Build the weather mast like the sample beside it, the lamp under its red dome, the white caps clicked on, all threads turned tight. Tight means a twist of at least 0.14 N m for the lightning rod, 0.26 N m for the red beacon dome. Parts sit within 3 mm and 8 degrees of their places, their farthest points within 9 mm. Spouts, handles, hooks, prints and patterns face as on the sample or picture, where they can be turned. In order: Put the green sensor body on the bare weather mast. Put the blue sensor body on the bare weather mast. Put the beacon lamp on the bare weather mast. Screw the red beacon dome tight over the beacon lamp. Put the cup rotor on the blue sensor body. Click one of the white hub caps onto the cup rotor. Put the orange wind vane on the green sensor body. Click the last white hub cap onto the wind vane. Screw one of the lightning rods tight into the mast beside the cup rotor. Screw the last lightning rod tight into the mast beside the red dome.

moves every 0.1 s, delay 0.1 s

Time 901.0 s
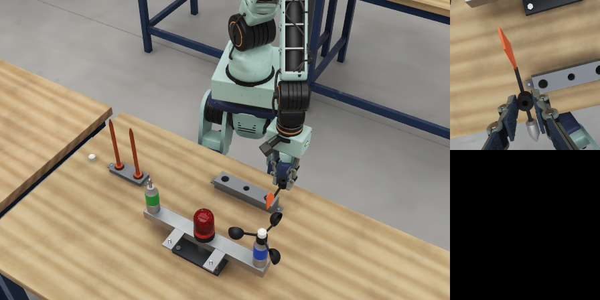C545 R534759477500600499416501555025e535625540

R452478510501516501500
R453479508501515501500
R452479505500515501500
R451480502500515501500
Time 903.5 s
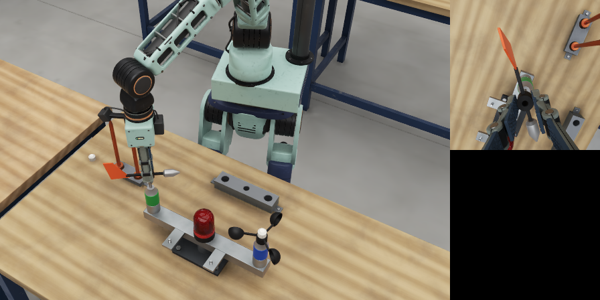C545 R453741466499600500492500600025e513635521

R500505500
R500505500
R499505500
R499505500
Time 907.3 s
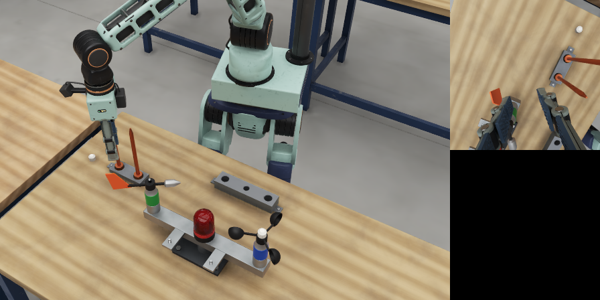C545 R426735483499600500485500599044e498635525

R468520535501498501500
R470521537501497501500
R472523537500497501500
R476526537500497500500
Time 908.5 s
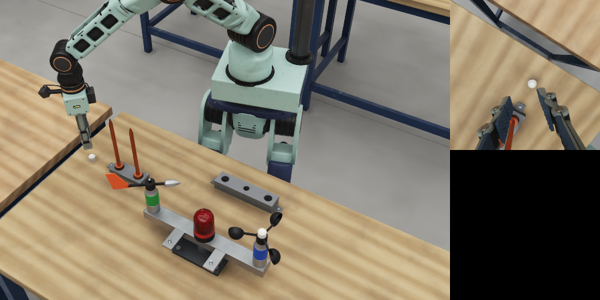C545 R399774529500600500473500596044e468650530

R499524504
R500514501
R500505500
R500501500
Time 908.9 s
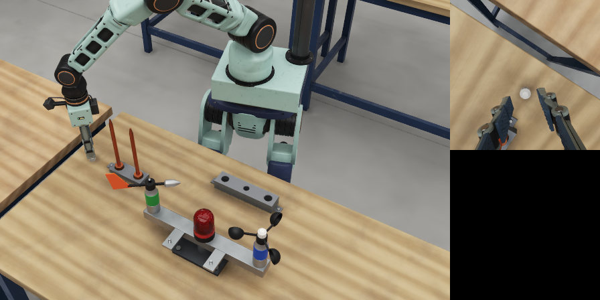C545 R398783531499600501471499596044e464653529

hold
hold
R500503500500500500488
R500507500
R500513500
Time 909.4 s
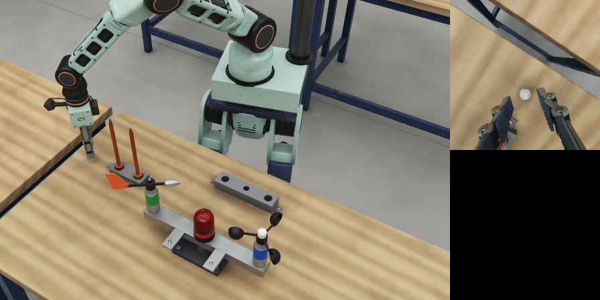C545 R398784531499600501471499596038e464654529

R499517499
R500515499
R500510500
hold
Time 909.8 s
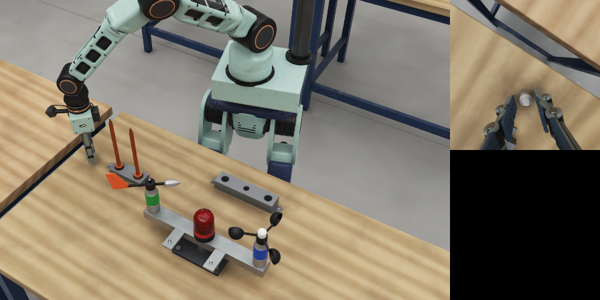C545 R398791530499600501471499596032e461658528

hold
hold
R501500500500500500476
hold
R500500500
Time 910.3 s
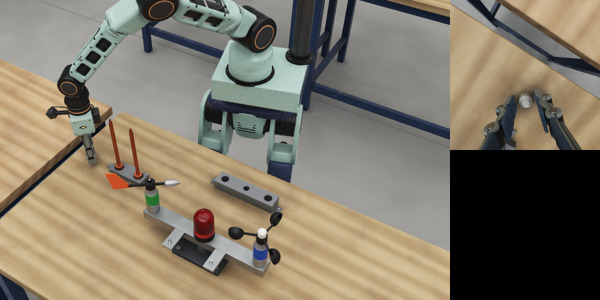C545 R398791530499600501471499596027e461658528

hold
hold
hold
R500499500
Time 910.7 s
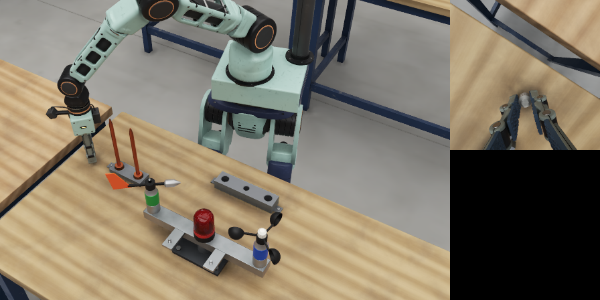C545 R398791530499600501471499596019e461658528

R500494500
R500487500
R501475498
R502464494
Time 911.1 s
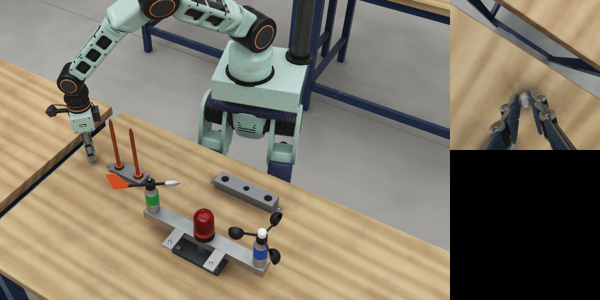C545 R398787530499600501471499596019e464654529

R504457488
R505454483500500499500
R508455477e525483497
R510458473e525485495
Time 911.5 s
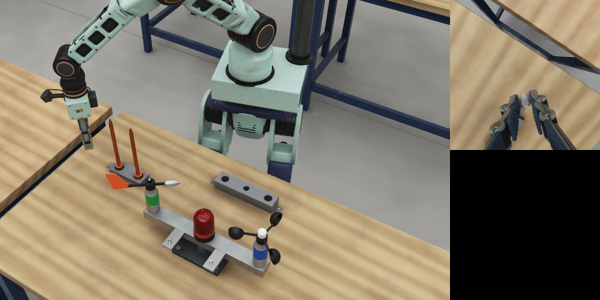C545 R400768524499600500471499596019e474645529

R512462470e524487496
R514465467
R518468465
R520470464
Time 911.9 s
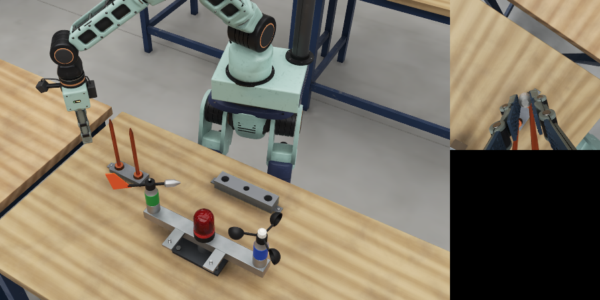C545 R406751510499600501471499596019e484640528

R522473464
R525476463
R528478463
R531481465
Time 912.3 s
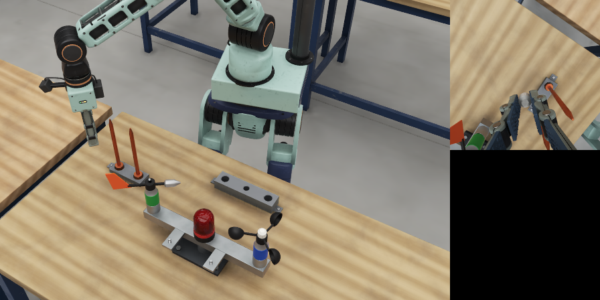C545 R416739494499600501471499596019e494636526

R534484465
R537487467
R539491469
R540495471
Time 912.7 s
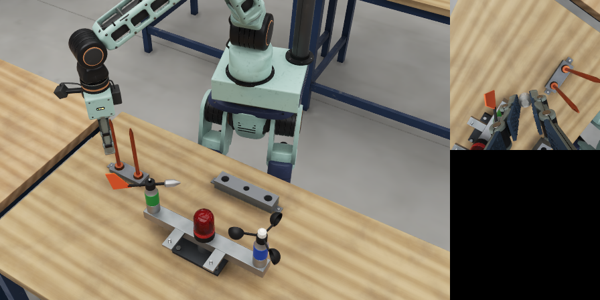C545 R431733479499600500471499596019e503634526

R542501473e522497497
R542507476e521498496
R532514483500499500500
R519519491
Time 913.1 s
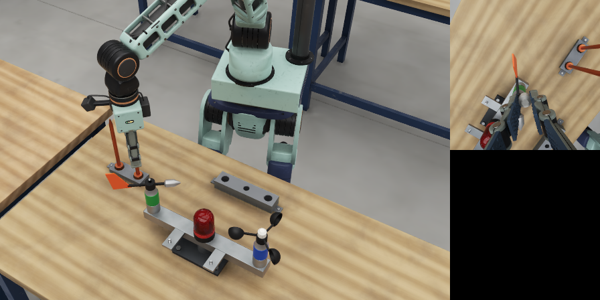C545 R449734467499600500471499596019e511633524

R508518496
R502514499
R500507500
hold
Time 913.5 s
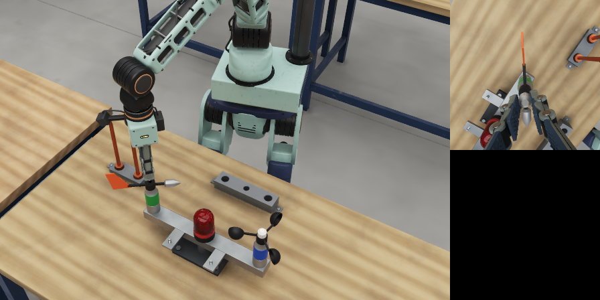C545 R453741466499600500471499596019e511634522

hold
R500500500
R500502500
R500504500
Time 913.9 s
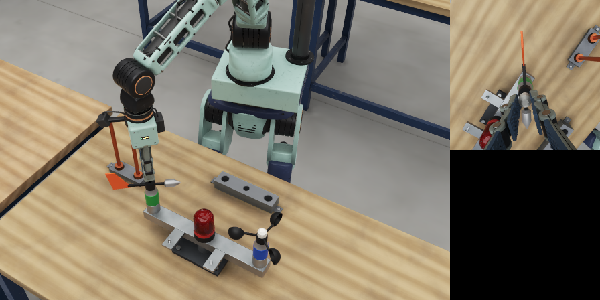C545 R453741466499600500471500596019e511634522

R500505500
R500506500
R500506500
R501505500
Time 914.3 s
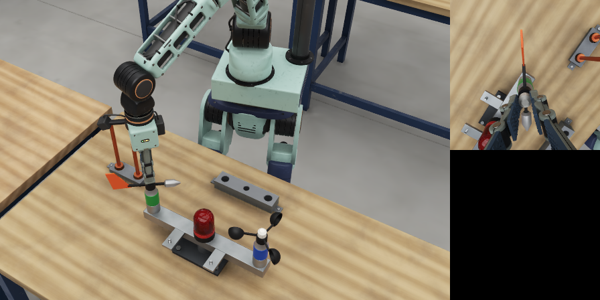C545 R453744466499600500471500596019e511635521

R501505500
R500506499
hold
R500501500
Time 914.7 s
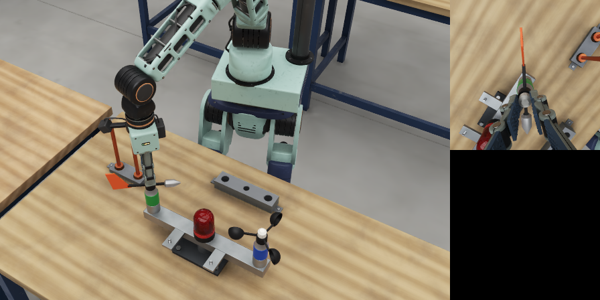C545 R453745466499600500471499596019e511636520

hold
hold
R500504500
R500507500
R500511500
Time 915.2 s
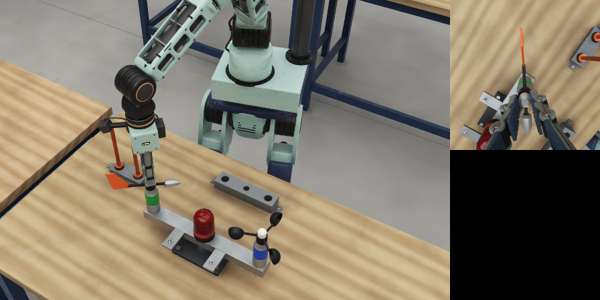C545 R453746466499600500471500596019e511636520

R500515499
R500518499
R500518499
R500516499
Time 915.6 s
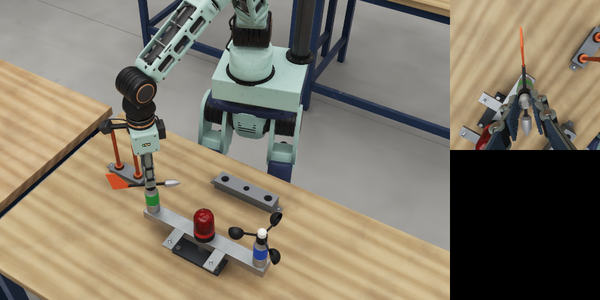C545 R453747466499600500470500596020e510636520

hold
R500511499
R500506499
R500502499
